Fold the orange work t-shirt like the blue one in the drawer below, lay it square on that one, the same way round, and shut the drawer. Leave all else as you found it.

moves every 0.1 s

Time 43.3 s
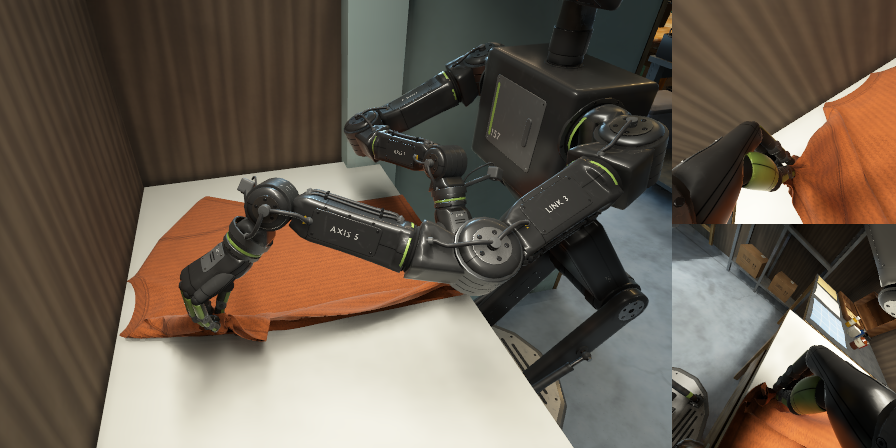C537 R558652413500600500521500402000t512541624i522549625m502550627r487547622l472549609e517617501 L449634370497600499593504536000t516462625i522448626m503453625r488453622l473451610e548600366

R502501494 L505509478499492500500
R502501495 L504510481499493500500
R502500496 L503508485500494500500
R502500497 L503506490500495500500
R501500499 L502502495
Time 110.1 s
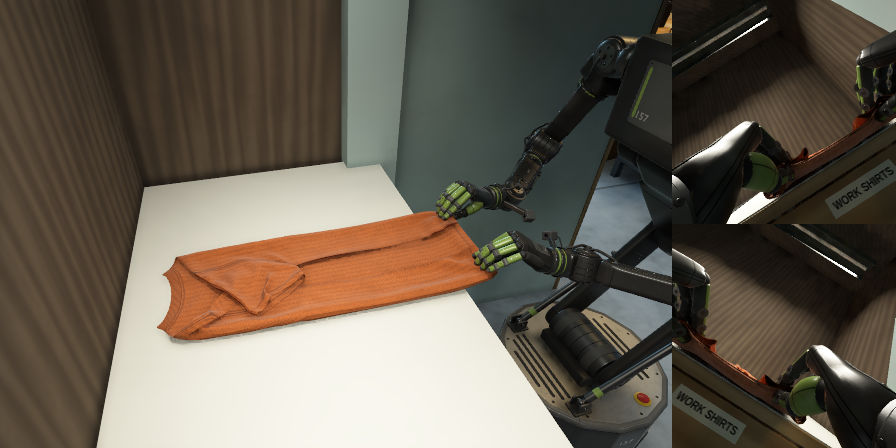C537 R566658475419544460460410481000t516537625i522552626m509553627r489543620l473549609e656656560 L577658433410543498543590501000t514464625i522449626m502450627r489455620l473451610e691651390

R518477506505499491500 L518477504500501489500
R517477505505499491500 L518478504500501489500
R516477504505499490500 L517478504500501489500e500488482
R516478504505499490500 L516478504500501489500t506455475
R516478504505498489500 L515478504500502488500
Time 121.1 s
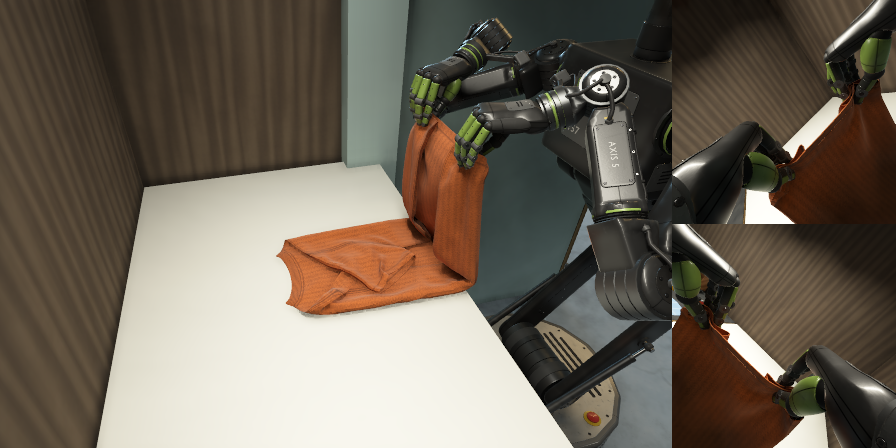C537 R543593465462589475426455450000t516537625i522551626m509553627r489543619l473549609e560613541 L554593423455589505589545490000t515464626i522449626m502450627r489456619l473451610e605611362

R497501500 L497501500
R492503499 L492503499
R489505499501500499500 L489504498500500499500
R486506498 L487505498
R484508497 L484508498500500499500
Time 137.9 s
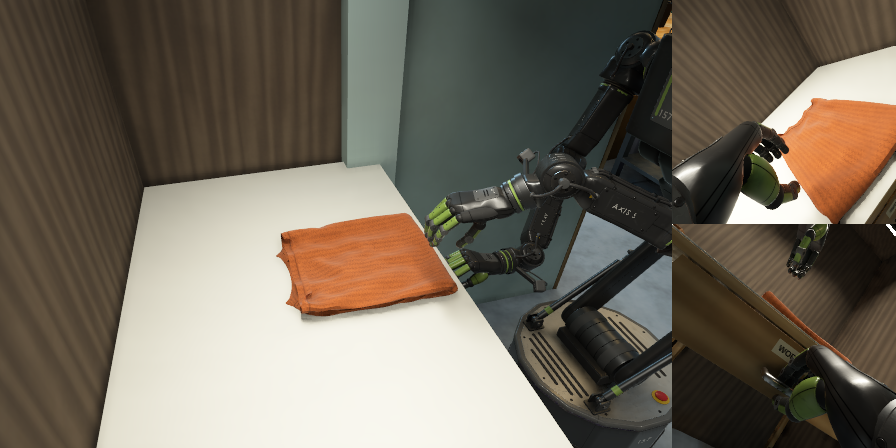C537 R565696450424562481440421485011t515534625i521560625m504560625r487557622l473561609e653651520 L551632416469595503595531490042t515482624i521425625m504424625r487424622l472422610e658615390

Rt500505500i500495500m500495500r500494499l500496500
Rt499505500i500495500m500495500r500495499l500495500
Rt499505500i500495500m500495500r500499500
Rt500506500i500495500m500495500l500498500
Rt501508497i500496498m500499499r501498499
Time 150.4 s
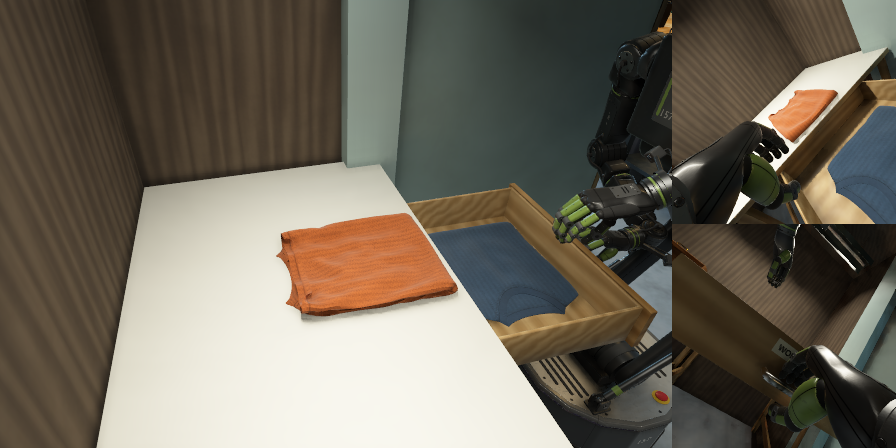C537 R656696472424562481440421485038t515520624i521573625m504573625r488574621l473576609e703659556 L612633419469595503595531490042t515482624i521425625m504424625r487424622l472422610e700623365

R506496502
R513493504
R518489505
R518484506499500501500
R512479504499500503500
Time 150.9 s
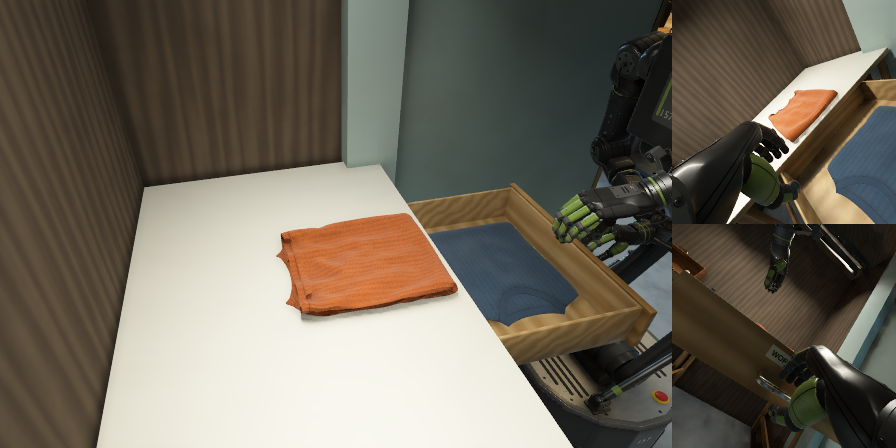C537 R663691474423561481440421485038t515520624i521573625m504573625r488574621l473576609e706658559 L612633419469595503595531490042t515482624i521425625m504424625r487424622l472422610e700623365

R504475501499500505500
R498470499499500506500
R496467498498500507500
R494467498497500509500
R492467499497501509500e487503500
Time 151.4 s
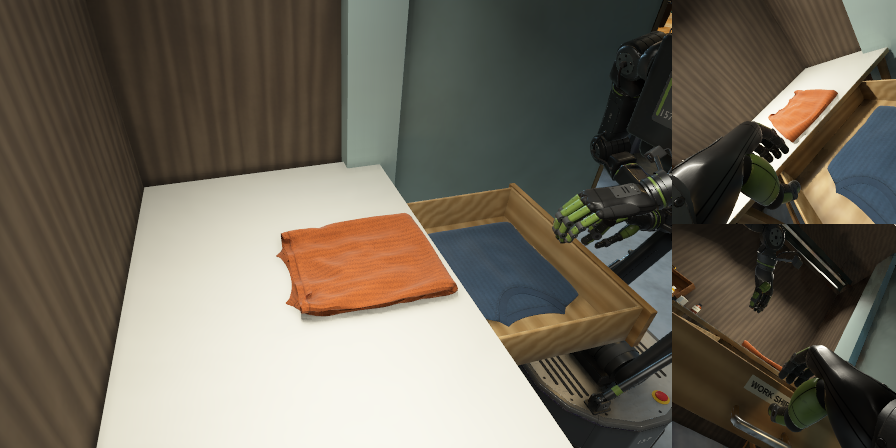C537 R662674473416551479451414488038t515520624i521573625m504573625r488574621l473576609e706657560 L612633419469595503595531490042t515482624i521425625m504424625r487424622l472422610e700623365

R491467499498500509500e484503500
R488468498498500509500
R486472498498500509500
R484479497498500508500
R480486496499500503500
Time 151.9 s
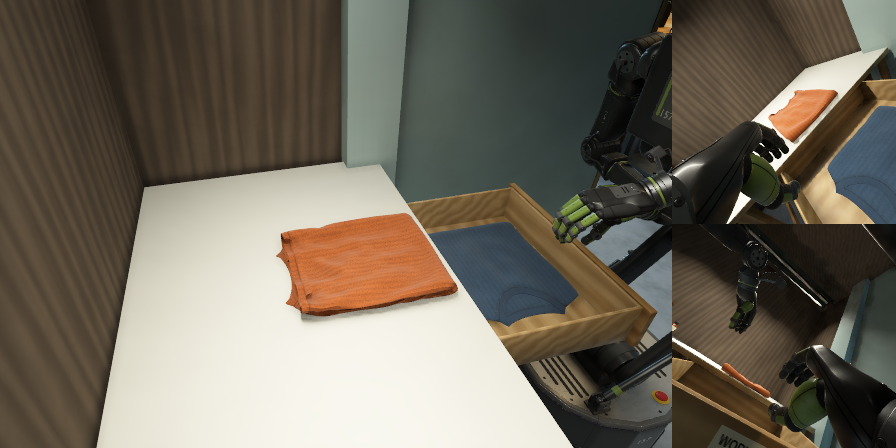C537 R655658471409536478465407491038t515520624i521573625m504573625r488574621l473576609e699659560 L612633419469595503595531490042t515482624i521425625m504424625r487424622l472422610e700623365

R476490496500500498500
R472493496500500497500
R469495495500500496500
R469496495501500496500
R471496496501500497500
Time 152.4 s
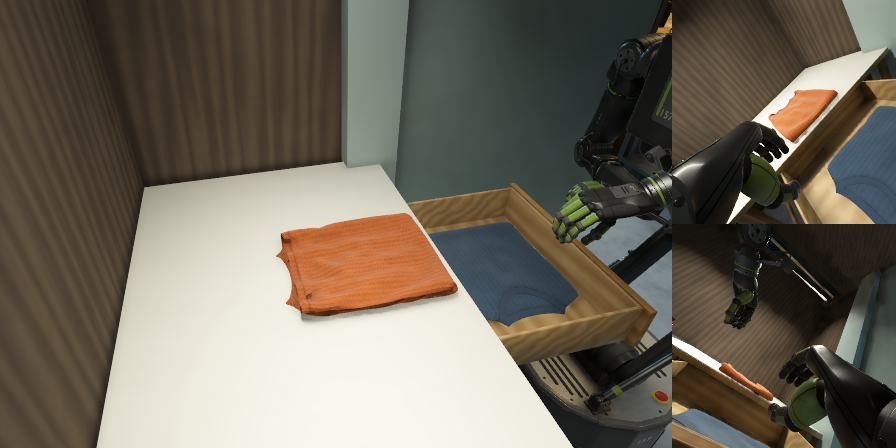C537 R640655468411541478460409490038t515520624i521573625m504573625r488574621l473576609e693660557 L612633419469595503595531490042t515482624i521425625m504424625r487424622l472422610e700623365

R475498497501500498500
R482499498500500498500
R490499499
hold
hold
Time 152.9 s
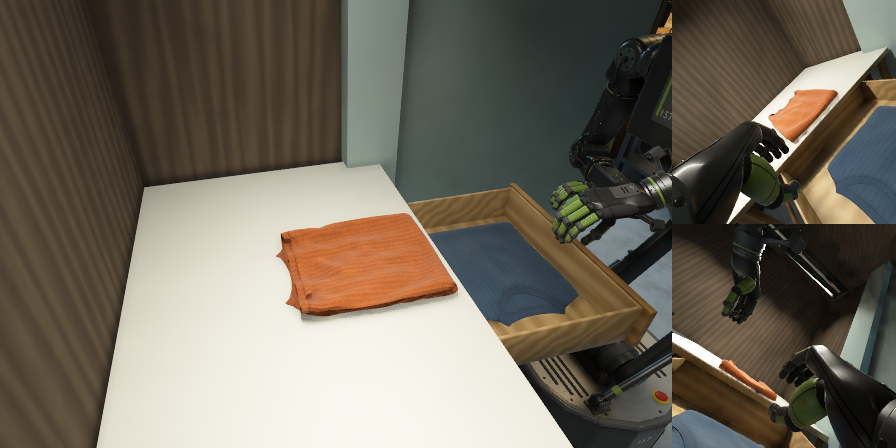C537 R631654467413544478458410490038t515520624i521573625m504573625r488574621l473576609e689660556 L612633419469595503595531490042t515482624i521425625m504424625r487424622l472422610e700623365

hold
hold
R493499501501499499500t500494500i500507500m500506500r499506500l500506500 L497502502500500502500t500506500i500493500m500494500r500494499l500493500
R486498500501499498500t500482500i500519500m500518500r500517501l500517499 L493505503500500503500t500518500i500481500m500482500r500484500l500483498
R479497500501498497500t500478500i500522500m500521500r500522500l500520497 L489508504501499504500t500520500i500480500m500480500r500482500l500483496
R473497500501498495500m500516500r500516500e482499501 L486510504501499506500r500486500
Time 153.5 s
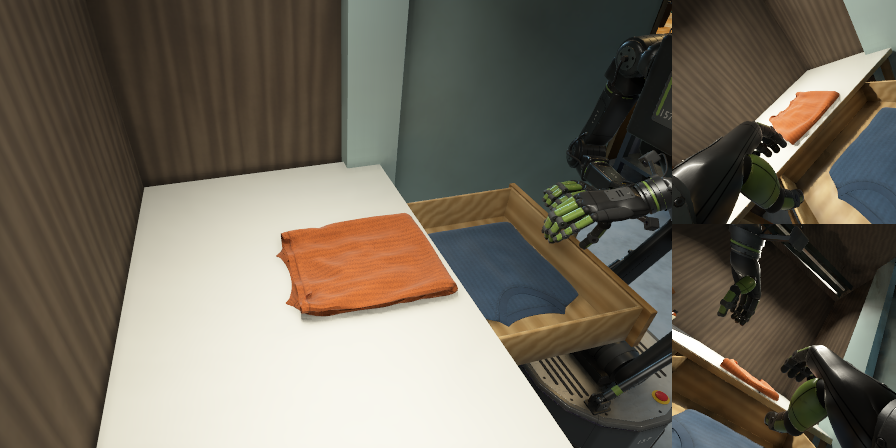C537 R626654466414546478455411488069t515505625i521590626m504589625r488589622l472592608e686660556 L609635420466594504593535491073t515496624i521409625m504409626r487410622l472407608e700625366

R468497500501497495500l500505498 L483512505501499507500l500496498
R465497501501497495500 L481513506500499507500
R464497502502497494500 L480513507500499507500
R463497502502497494500 L479513507501499508500
R464498503502497494500e474493503 L480513507501500508500
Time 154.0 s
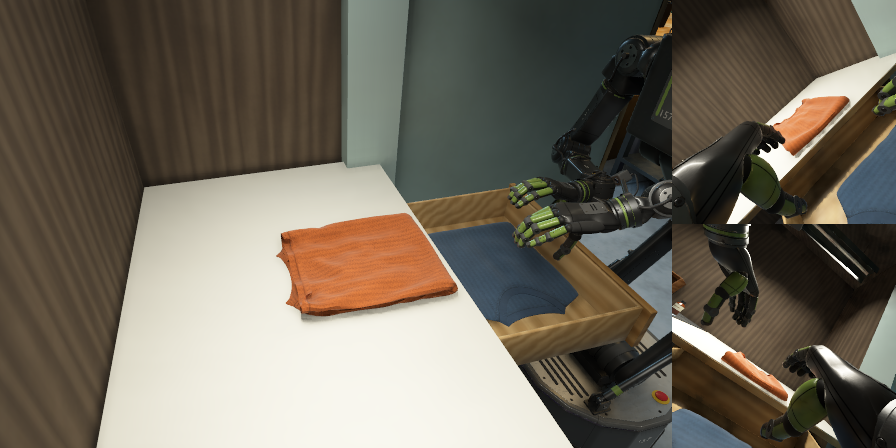C537 R606653466421556475447417482084t515497624i521596625m504596625r488597622l473597606e674658556 L598642423453588504588547493084t515503624i521404625m504404625r487404622l473406607e699634373

R464498504502497494500e473492504 L480513507500500508500
R464498505502496494500e473490506 L479513507500499508500
R465499505502495494500e472488508 L480512507501499507500
R464499507502494494500e471485511 L480511506501499507500
R464499509502494494500e471482513 L480512505500499507500
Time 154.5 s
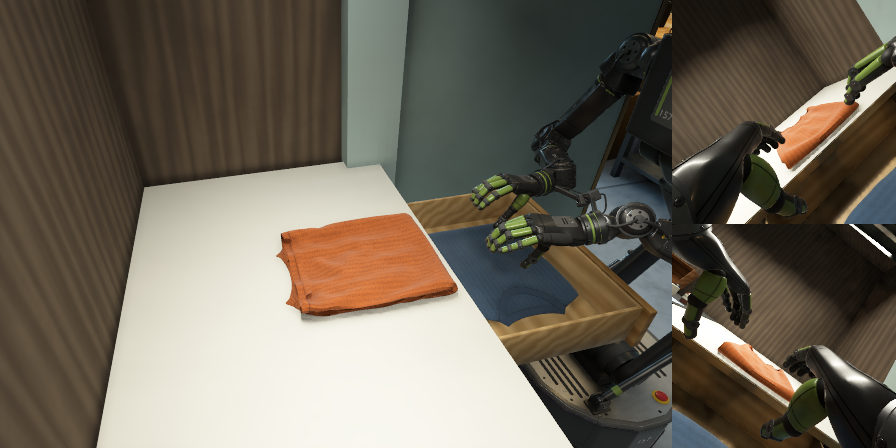C537 R586654468431566471439425474084t515497624i521596625m504596625r488597622l473597606e659652560 L585649426442581505581559494084t515503624i521404625m504404625r487404622l473406607e696642383

R464499510503494494500e471480513 L480511504500500506500
R464500509503494494500e472479511 L479510503500500505500
R465501506502494495500e473479507 L478510501
R466502504502495496500e475480503 L478510501
R467505502502496497500 L478509500500500501500
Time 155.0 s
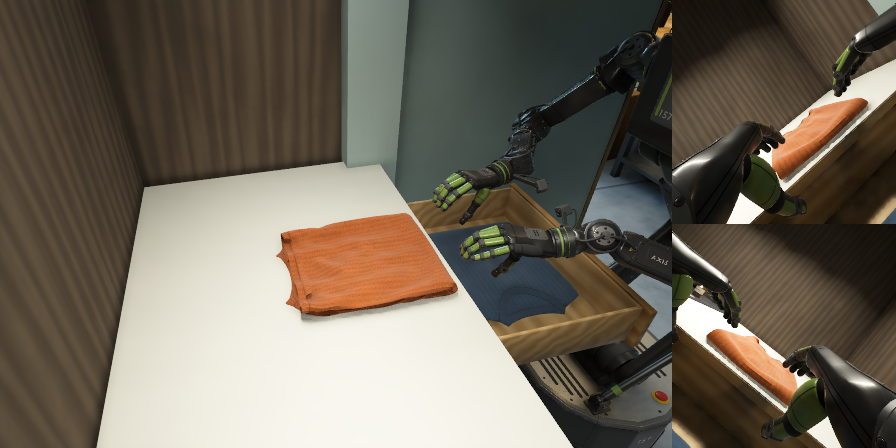C537 R566655472441574468435433464084t515497624i521596625m504596625r488597622l473597606e644641564 L573656427436577504577564494084t515503624i521404625m504404625r487404622l473406607e690645390

R468507500501497498500 L478508500
R471510499500498498500 L480508499
R475510499501498499500 L483506499
R481508498501498500500 L487504499
R487506498500499500500 L491502499
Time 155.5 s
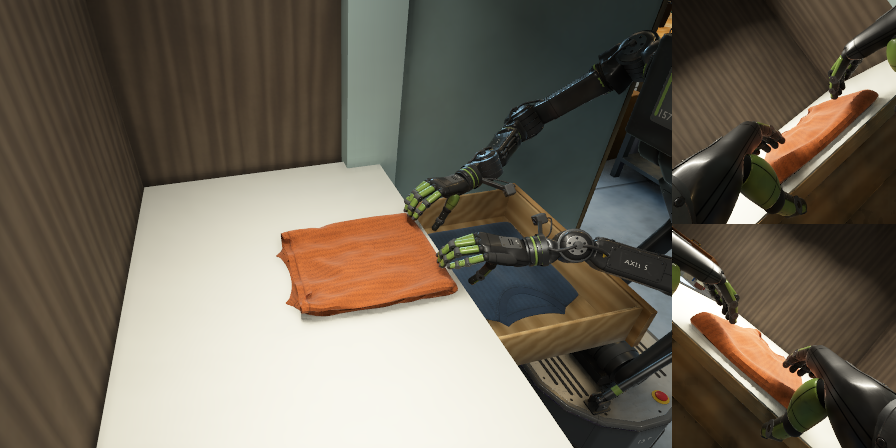C537 R551660471445576466435435460084t515497624i521596625m504596625r488597622l473597606e636637559 L562661427436577505576564494084t515503624i521404625m504404625r487404622l473406607e682645395

R494503499 L496501499
R499499501500500500500 L499499500
hold
hold
hold
hold
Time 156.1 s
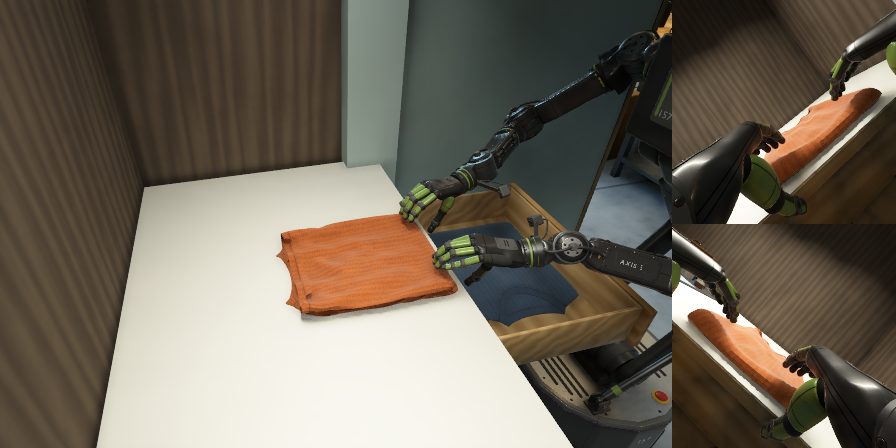C537 R549661471445577466435436460084t515497624i521596625m504596625r488597622l473597606e636636558 L560661426436577504576564494084t515503624i521404625m504404625r487404622l473406607e681644396

R502499499 L501499499
hold
hold
L501499500
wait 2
R501503500 L501503500
R501508500 L501508500
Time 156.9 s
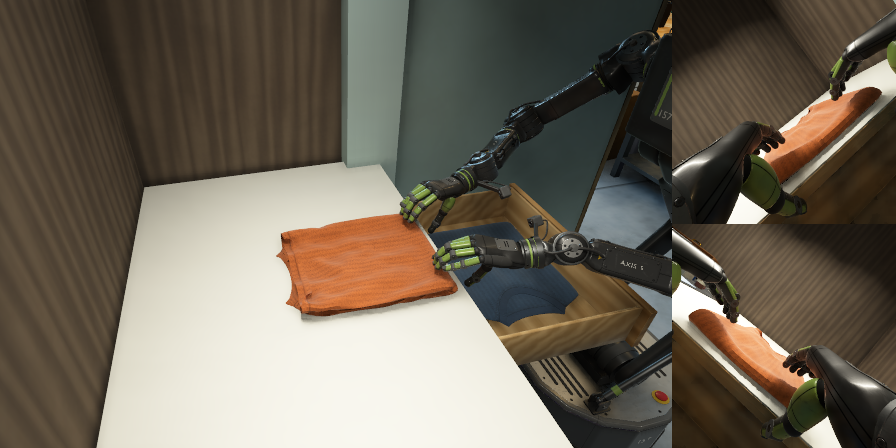C537 R549662471445577466435436460084t515497624i521596625m504596625r488597622l473597606e636637558 L560662426436576504576564494084t515503624i521404625m504404625r487404622l473406607e681644396

R501511500 L501511500
R501512500 L501512500
R500512500 L500512500
R500512500 L500513500
R499510499 L499511500
